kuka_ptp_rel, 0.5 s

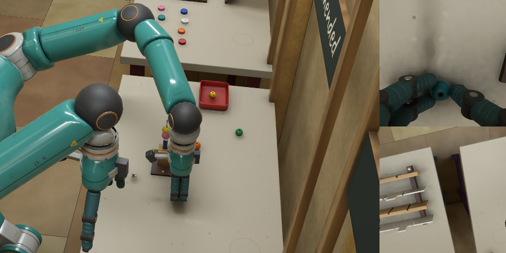R joints 166 73 -98 77 122 -115 -50, 498 -263 307, 0 0 -100, 0 100 0, 126, tips 0 -75 146, 12 74 147, -12 74 147. L joints 143 50 -108 85 -64 74 160, 573 81 18, 0 0 -100, -22 97 0, 13, tips 0 16 146, 12 -14 147, -12 -15 147. Torso joints 311. Base. Camera 741 -940 1150, -11 74 -66, 97 22 8

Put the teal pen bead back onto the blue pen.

R: PTP_REL {A1 0.04, A2 0.02, A3 0.01, A4 0.06, A5 0.02, A6 -0.01, A7 0.06}
L: PTP_REL {A1 3.33, A2 1.59, A3 1.53, A4 -0.50, A5 1.90, A6 4.07, A7 -0.36}
L: GRIP(0.0)
L: SET_thumb({thumb_x 0.0, thumb_y -1.9, thumb_z -1.0})
L: SET_index({index_x 0.0, index_y 3.4, index_z -0.7})
L: SET_middle({middle_x 0.0, middle_y 1.8, middle_z -1.1})
